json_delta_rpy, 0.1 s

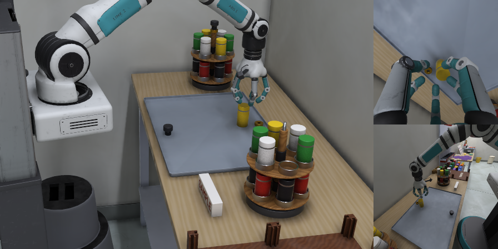R 701 127 126, -1 0 -100, 22 98 0, 52, tips 0 -34 146, 32 -10 146, 20 27 147, -20 28 147, -32 -10 146. Base. Camera -131 -1327 873, 34 82 -46, 93 -37 3

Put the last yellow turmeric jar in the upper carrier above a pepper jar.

{"arm": {"position": {"x": 0.7, "y": 8.1, "z": -3.7}}}
